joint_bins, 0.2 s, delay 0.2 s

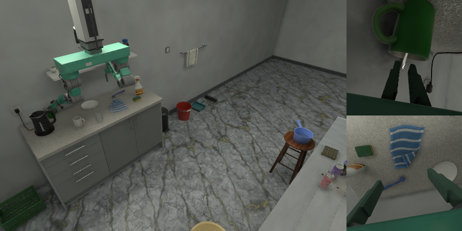R joints 9 -48 96 69 107 162 98, 373 -297 342, 0 0 -100, -1 100 0, 104. L joints -1 9 44 16 99 49 -105, 664 378 115, 61 61 -50, -70 71 0, 19. Torso joints 559. Base. Camera -1718 723 1411, 59 -56 -58, -69 -72 -1

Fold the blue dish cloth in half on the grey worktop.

129 129 115 135 141 114 114 144 121 98 162 138 140 146 108 59 128 128 128 128
